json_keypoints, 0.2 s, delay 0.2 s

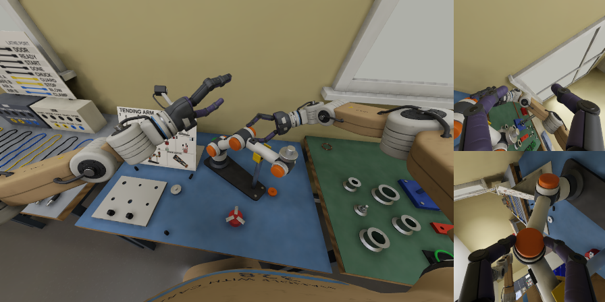R 550 -188 267, 13 92 -36, -40 -28 -87, 43, tips 0 -29 146, 0 30 146. L 465 -60 485, 50 -85 16, -49 -13 86, 74, tips 0 46 146, 0 -45 146. Base. Head -9 47. Camera 99 -14 663, 67 -11 -73, -16 -99 0
{"right": {"points": [534.2, -298.6, 310.4, 562.8, -179.0, 294.0, 537.6, -196.9, 239.5], "thumb": [0.0, -29.4, 145.7], "index": [0.0, 29.9, 146.2]}, "left": {"points": [404.8, 42.5, 465.2, 441.4, -65.7, 525.1, 488.1, -53.7, 443.9], "thumb": [0.0, 45.9, 145.8], "index": [0.0, -45.1, 146.3]}, "base": [0.0, 0.0, 0.000], "head": [-0.158, 0.819]}

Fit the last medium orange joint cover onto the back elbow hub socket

{"right": {"points": [529.6, -292.7, 310.2, 555.2, -175.3, 287.2, 536.0, -188.8, 245.8], "thumb": [0.0, -13.4, 141.7], "index": [0.0, 5.9, 139.2]}, "left": {"points": [405.2, 41.9, 465.0, 441.7, -66.3, 525.0, 488.4, -54.3, 443.7], "thumb": [0.0, 46.7, 145.7], "index": [0.0, -46.1, 146.2]}}
